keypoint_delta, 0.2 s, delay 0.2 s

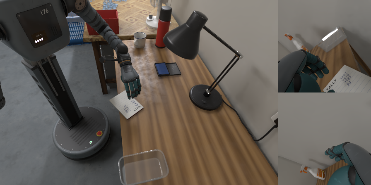R -301 316 122, 98 -9 16, 18 17 -97, 96, tips 15 -12 123, 21 106 124, 4 106 125, -13 107 122, -28 104 102. L -25 586 481, 16 89 -42, -25 45 86, 34, tips 15 -22 124, 21 -71 126, 4 -71 125, -12 -72 122, -28 -76 109. Camera 652, 3 76 64, 100 -4 0

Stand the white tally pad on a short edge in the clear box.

R500500499501501500501501500 L420516547540467440537459476t500491498i500509499m500505499r500504500l500506500
